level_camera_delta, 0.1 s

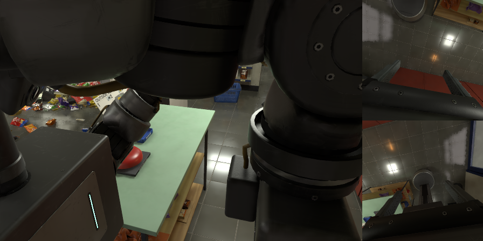R 76 228 137, 0 100 0, -28 0 -96, 110. L 269 370 507, 0 100 0, 28 0 96, 110. Base. Camera 1623, -1 47 88, 100 2 0

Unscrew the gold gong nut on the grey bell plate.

R503501499500500500500 L502501499500500500500 B512500515
